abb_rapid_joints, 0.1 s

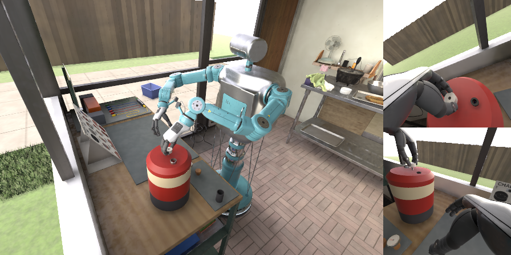R joints 76 44 -75 96 72 -44 53, 559 -101 222, -10 54 -84, 98 18 0, 80, tips 15 -1 125, 21 94 125, 4 94 125. L joints 85 21 -58 70 44 -82 61, 672 149 315, 7 -21 -97, -95 -32 0, 23, tips 15 -27 124, 21 -64 126, 4 -65 125. Torso joints 349. Base. Camera 971 702 832, -50 -67 -55, -82 58 5
T_ROB_R: MoveAbsJ [75.6,44.3,-75.5,96.5,71.8,-44.2,53.1], vmax, fine, tool0;
T_ROB_R: g_MoveTo 79.8;
T_ROB_R: Set_thumb [15.4,-0.9,124.9];
T_ROB_R: Set_index [21.3,94.0,125.4];
T_ROB_R: Set_middle [4.3,93.8,125.1];
T_ROB_L: MoveAbsJ [84.5,21.1,-58.2,69.8,43.6,-82.5,61.4], vmax, fine, tool0;
T_ROB_L: g_MoveTo 22.9;
T_ROB_L: Set_thumb [15.2,-26.8,124.2];
T_ROB_L: Set_index [20.9,-64.2,125.7];
T_ROB_L: Set_middle [4.4,-65.2,125.1];
Set_torso [348.9];
Set_base [0.0,0.0,0.0];

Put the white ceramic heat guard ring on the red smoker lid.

T_ROB_R: g_MoveTo 79.3;
T_ROB_R: Set_thumb [15.4,-0.8,124.9];
T_ROB_R: Set_index [21.5,94.1,125.1];
T_ROB_R: Set_middle [4.3,94.0,125.1];
T_ROB_L: MoveAbsJ [83.2,21.3,-58.4,70.2,42.9,-81.6,61.8], vmax, fine, tool0;
T_ROB_L: g_MoveTo 8.1;
T_ROB_L: Set_thumb [16.4,-38.5,121.4];
T_ROB_L: Set_index [20.4,-55.5,123.3];
T_ROB_L: Set_middle [4.5,-61.6,123.9];
Set_base [0.0,-0.2,0.0];
